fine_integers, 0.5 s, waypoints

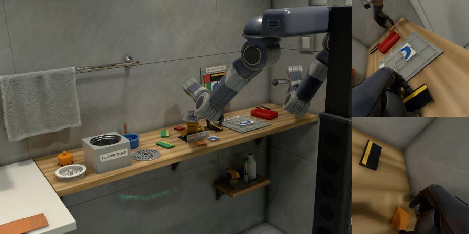R 479 -443 856, -11 -13 -99, 76 -65 0, 31, tips 15 15 125, 15 78 125, 6 44 74, -10 40 66, -21 39 60. L 537 51 837, -1 0 -100, 8 100 0, 21, tips 15 -21 124, 15 -70 125, 6 -44 71, -10 -40 62, -21 -40 56. Base. Camera -811 1107 1400, 81 -50 -29, -54 -84 -5
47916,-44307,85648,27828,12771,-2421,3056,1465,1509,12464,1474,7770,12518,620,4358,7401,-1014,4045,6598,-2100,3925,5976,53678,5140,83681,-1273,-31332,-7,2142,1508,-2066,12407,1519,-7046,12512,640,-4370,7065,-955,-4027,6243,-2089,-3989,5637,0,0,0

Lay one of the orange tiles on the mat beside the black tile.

47879,-44310,85682,27823,12768,-2418,3037,1483,1558,12465,1471,7690,12520,621,4316,7362,-1024,4038,6513,-2064,3937,5986,54479,1736,85794,4440,-31060,21,681,1531,-3533,12113,1647,-5658,12218,644,-4373,6557,-948,-4016,5803,-2068,-3967,5328,-17,-17,-1
